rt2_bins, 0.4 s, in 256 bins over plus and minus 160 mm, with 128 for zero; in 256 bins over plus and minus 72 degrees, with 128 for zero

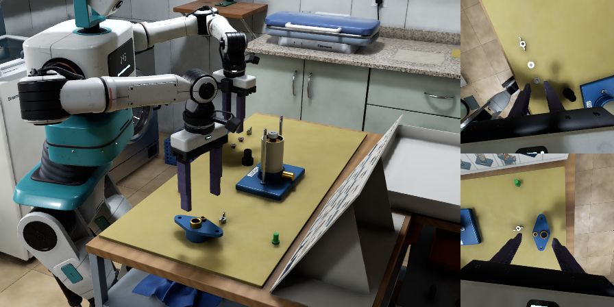R 423 -335 108, 0 1 -100, -54 -84 -1, 82. L 428 153 80, 0 0 -100, 87 -49 0, 36. Base. Camera 636 -1382 713, -13 90 -42, 99 14 1

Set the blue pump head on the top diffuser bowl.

0 124 120 113 128 128 142 92 128 128 128 128 128 128 183 128 128 128
